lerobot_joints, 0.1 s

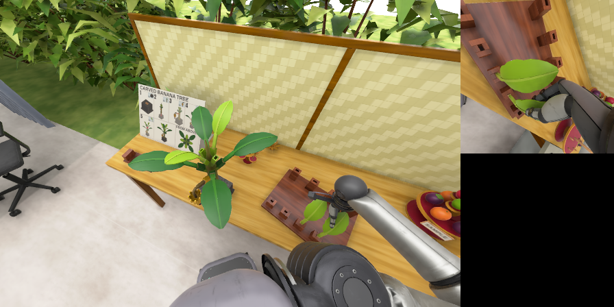R joints 102 131 64 135 -122 -97 53, 154 -405 171, -57 22 -79, 45 -73 -52, 3, tips 12 30 105, 18 45 106, 4 46 105, -10 46 102. Torso joints 837. Base. Camera 121 -24 744, 59 -18 -79, -29 -96 0
{"j1.pos": 101.7, "j2.pos": 131.1, "j3.pos": 64.5, "j4.pos": 135.4, "j5.pos": -121.5, "j6.pos": -96.6, "j7.pos": 53.1, "grip.pos": 4, "thumb_x.pos": 12.3, "thumb_y.pos": 29.7, "thumb_z.pos": 105.3, "index_x.pos": 18.0, "index_y.pos": 45.3, "index_z.pos": 106.3, "middle_x.pos": 3.9, "middle_y.pos": 46.2, "middle_z.pos": 105.4, "ring_x.pos": -10.4, "ring_y.pos": 46.0, "ring_z.pos": 102.0, "t1.pos": 837.4, "forward.pos": 0.0, "left.pos": 0.0, "turn_left.pos": 0.0}

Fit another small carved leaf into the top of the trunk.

{"j1.pos": 101.5, "j2.pos": 131.6, "j3.pos": 68.6, "j4.pos": 136.6, "j5.pos": -118.8, "j6.pos": -99.4, "j7.pos": 52.2, "grip.pos": 0, "thumb_x.pos": 12.4, "thumb_y.pos": 35.6, "thumb_z.pos": 103.9, "index_x.pos": 17.6, "index_y.pos": 41.7, "index_z.pos": 105.3, "middle_x.pos": 4.0, "middle_y.pos": 46.2, "middle_z.pos": 105.3, "ring_x.pos": -10.3, "ring_y.pos": 45.2, "ring_z.pos": 101.6, "t1.pos": 837.4, "forward.pos": 0.0, "left.pos": 0.2, "turn_left.pos": 0.0}
